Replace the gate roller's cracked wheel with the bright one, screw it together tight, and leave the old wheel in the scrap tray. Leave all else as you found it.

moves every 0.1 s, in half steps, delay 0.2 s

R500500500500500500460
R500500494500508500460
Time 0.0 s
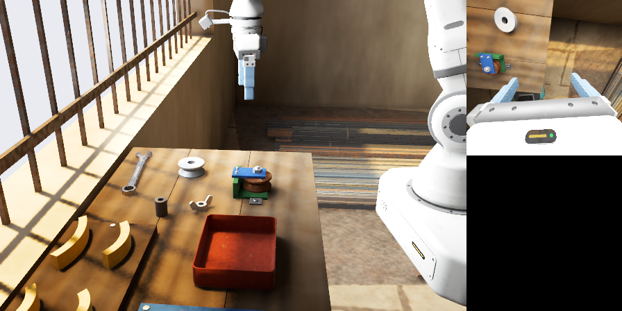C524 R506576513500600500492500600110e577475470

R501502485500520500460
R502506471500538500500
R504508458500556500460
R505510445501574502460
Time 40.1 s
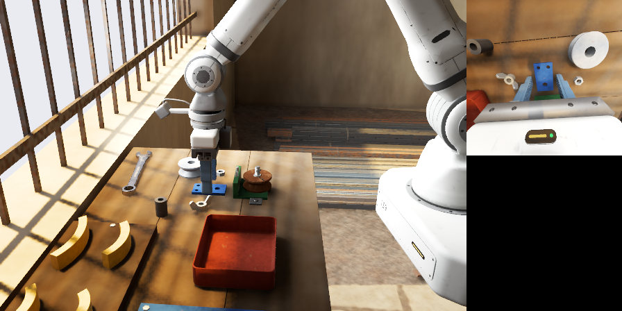C524 R486610464500600500511500599049e552485458

R555448499
R577470500
R587490500
R577508500
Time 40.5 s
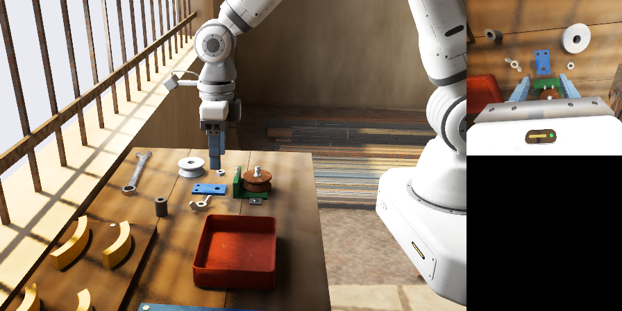C524 R492596464500600500511500599067e564478458

R559520499
R532542501
R513558500
R502558499
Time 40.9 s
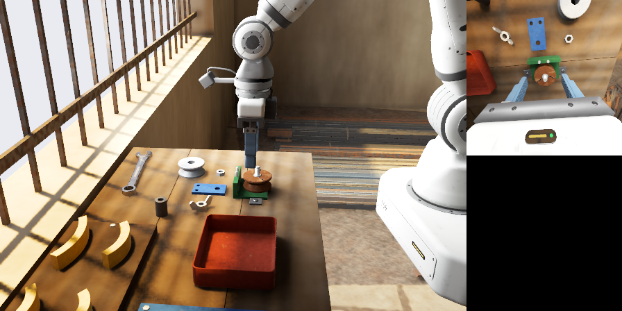C524 R508597464500600500511500599070e576474457

R500546500
R500532500
R500520500
R500508500
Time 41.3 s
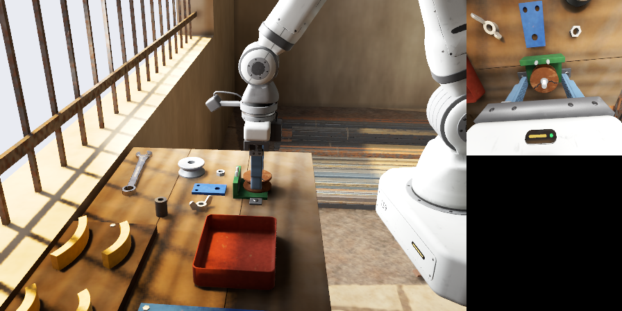C524 R510609464500600500511500599070e568477458

hold
hold
R500500500500500500481
hold
hold
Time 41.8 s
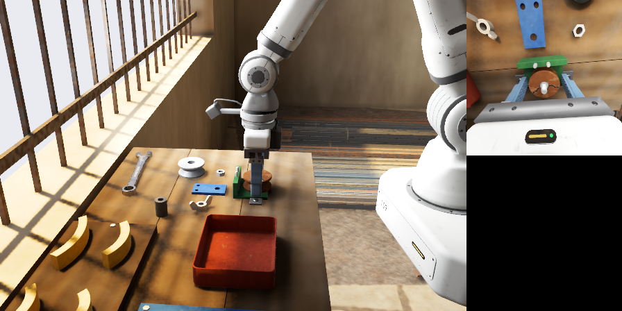C524 R510611464500600500511500599070e566478458

hold
hold
hold
hold
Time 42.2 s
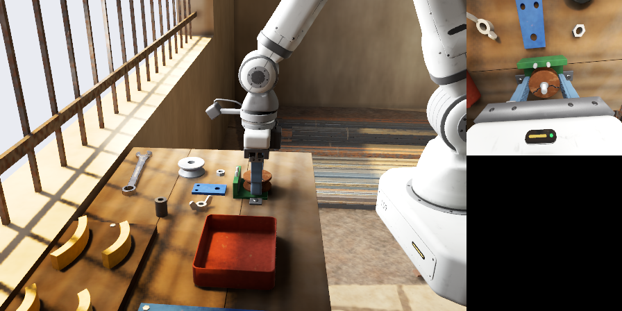C524 R510611464500600500511500599058e565478458

R500500500500500500490
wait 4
R500484500
R500466500
R500450500
R500440500
R500440494
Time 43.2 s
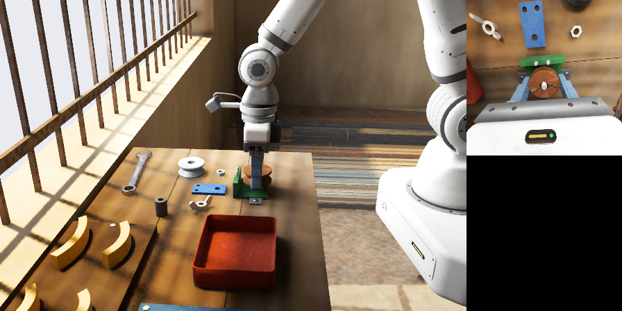C524 R510607464500600500511500599058e568477458

R498450482
R492474456
R486494428
R482506404500498500500
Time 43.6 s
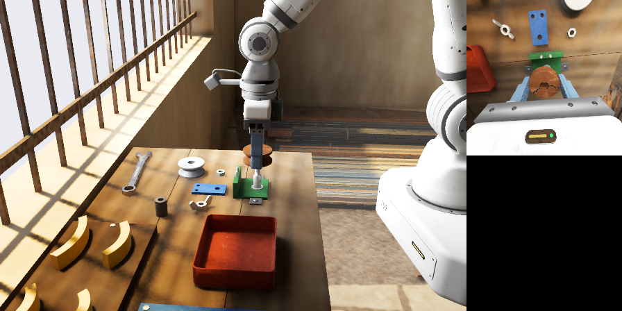C524 R510596461500600500511500599058e578473456

R478510389
R478512382
R480514382
R482512387
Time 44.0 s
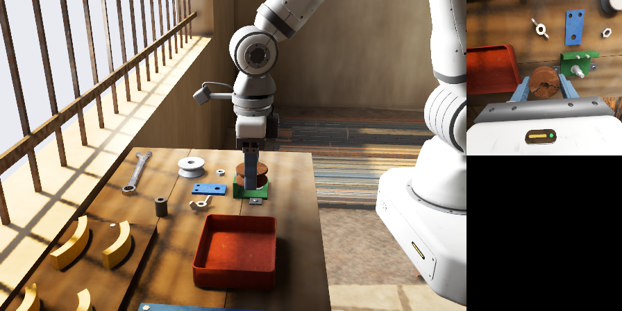C524 R506598440500600501510499599058e574474450

R481510396498498501500
R484508414
R488506432
R491502452
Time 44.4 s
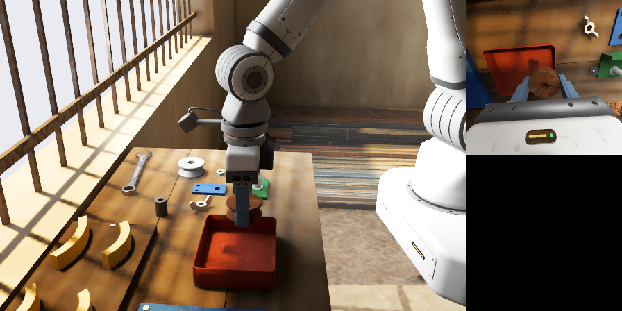C524 R502601416500600501509499600058e567478441

R495502470
R497500486
hold
R500496500
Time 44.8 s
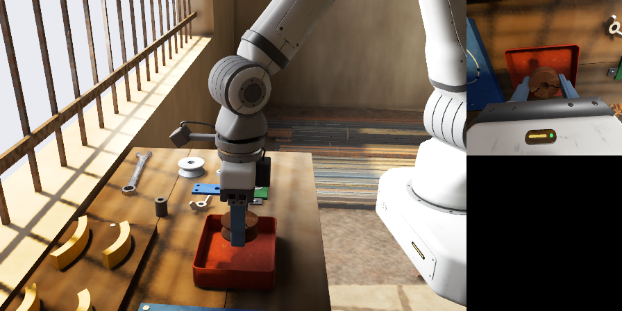C524 R500602407500600500509500600058e564480436

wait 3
R500514500
R500530500
R500538500
R500536500
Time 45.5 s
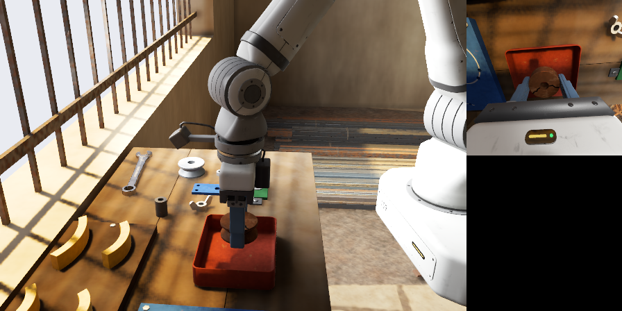C524 R500602407500600500509500600058e563481435

R500528500
R500518500
hold
R502500499
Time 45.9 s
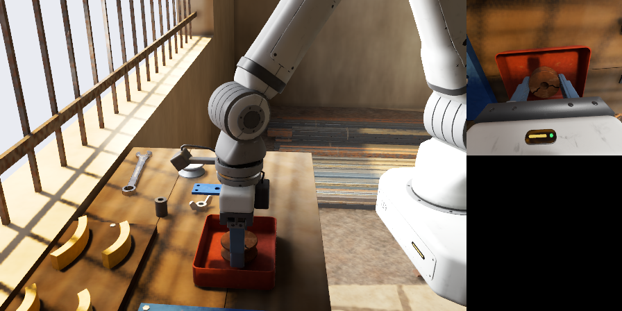C524 R500611407500600500509500600058e558484433

hold
hold
R501500502500500500510
hold
hold
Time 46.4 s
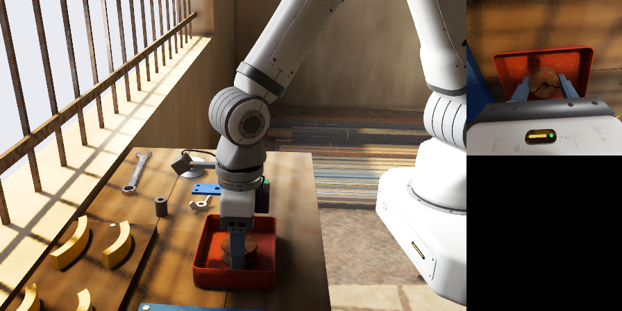C524 R500612407500600500509500600058e557484433

R500500500
R500498500
R500482500
R500462500
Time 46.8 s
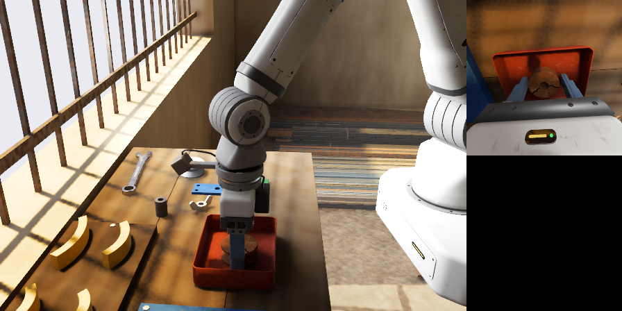C524 R500613407500600500509500600068e557484433

R499440503
R498428511500500500510
R490438538
R479460565
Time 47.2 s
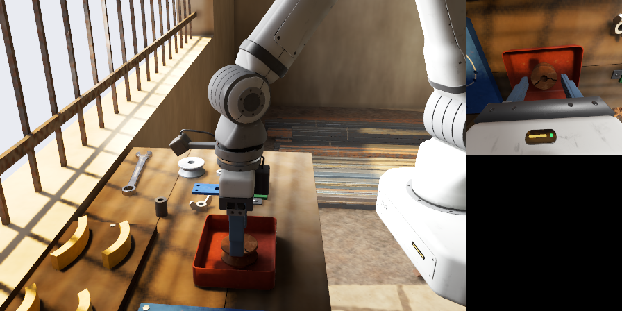C524 R500603407500600500509500600068e562481435

R470482592
R464496611
R463500620
R462500623502502499500
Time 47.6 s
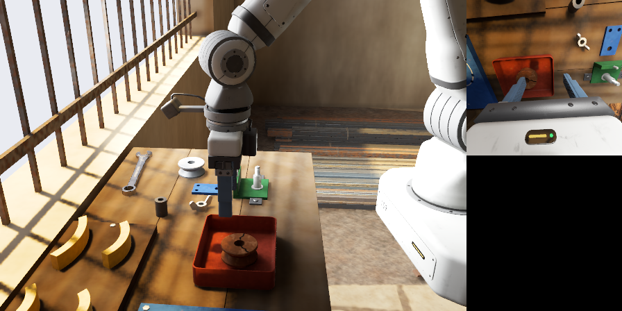C524 R495595423500600500509500600078e566478442

R462500623
R462502623
R462500623
R461500621
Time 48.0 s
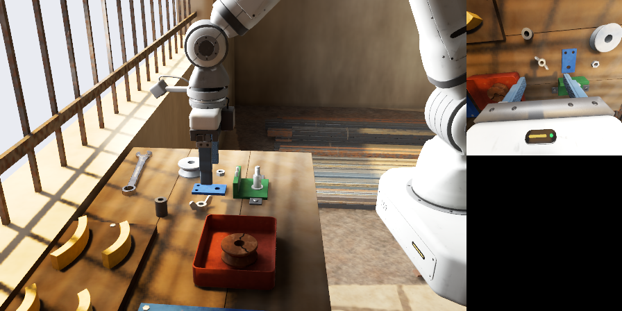C524 R486595450500600499510500599078e561479451

R463504614
R466510604
R473524578
R484540550
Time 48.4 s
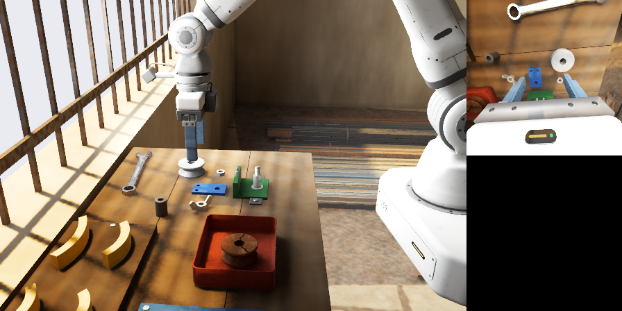C524 R478596475500600499510501599078e555483461

R492540524
R497530510
R500516500
hold
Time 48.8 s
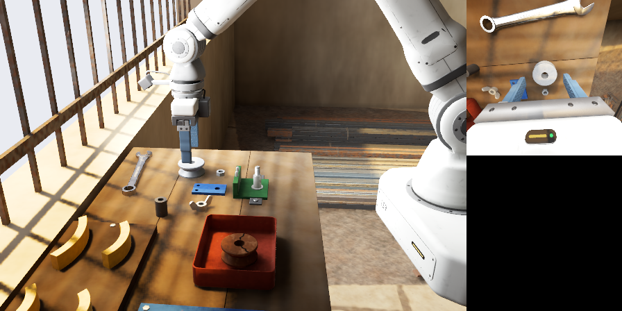C524 R475602485500600500510500599078e548488467

R500500500500502500500
hold
R500502500
R503512501
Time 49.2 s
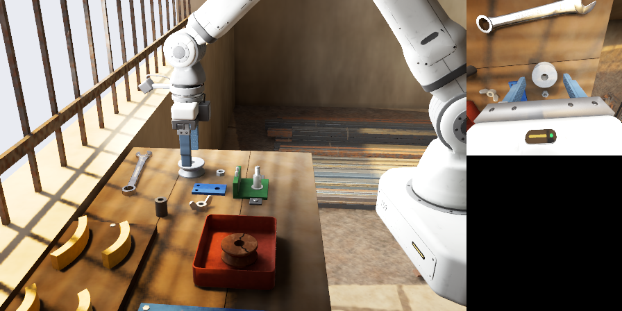C524 R475604485500600500511500599078e547489467

R503524501
R501532502
R500534500
R500528500
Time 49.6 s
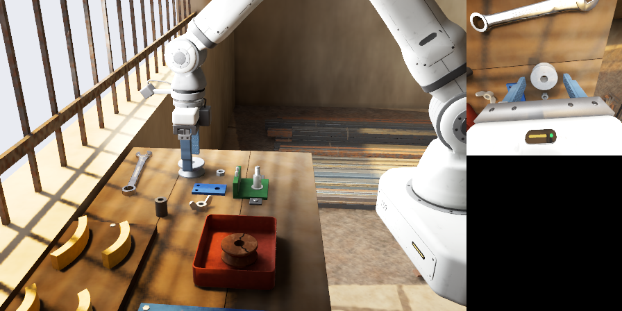C524 R475608485500600500511500599078e546490468

R500518500
hold
hold
hold
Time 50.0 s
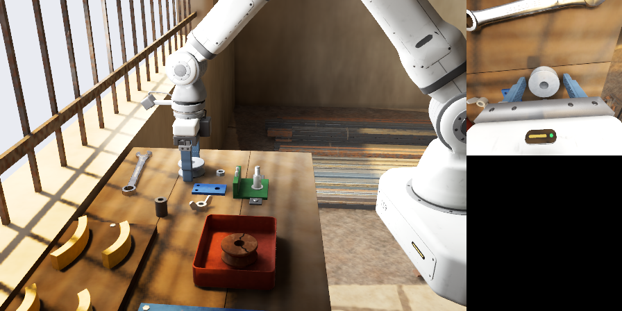C524 R475613485500600500511500599078e543492469

R500500500500500500473
hold
hold
hold
hold
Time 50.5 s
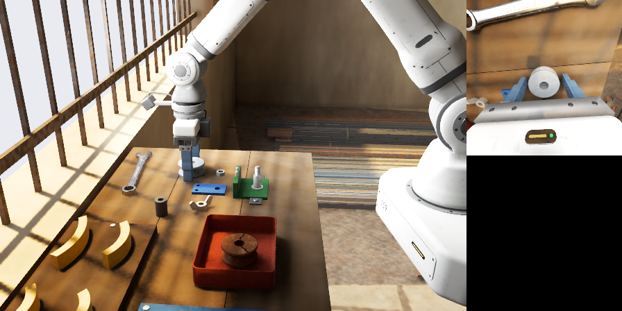C524 R475613485500600500511500599073e543492469

hold
hold
R500500500500500500492
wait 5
R500484500
R500466500
R504440499
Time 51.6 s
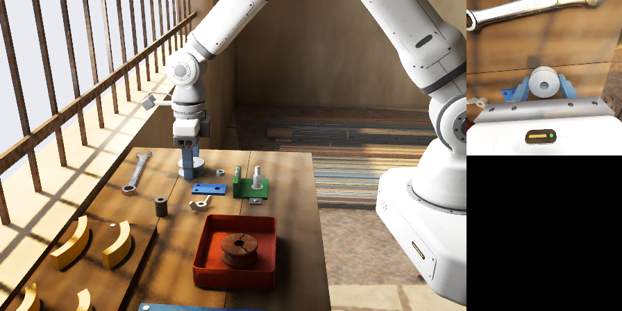C524 R475613485500600500511500599057e542492469

R509424497
R526430484
R547450470
R571476457
